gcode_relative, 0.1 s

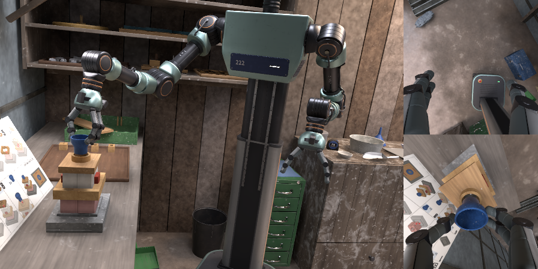R 657 -386 1066, 30 1 -95, -3 100 1, 51, tips 0 -34 145, 12 34 147, -12 34 146. L 271 250 976, 30 0 -95, 0 -100 0, 126, tips 0 75 145, 12 -74 147, -12 -74 147. Base. Camera 1428 316 1377, -90 -36 -26, -39 91 10

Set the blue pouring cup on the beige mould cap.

T1 G91 G1 X0.0 Y0.3 Z-1.8 A0.0 B0.0 C0.0 S35.9
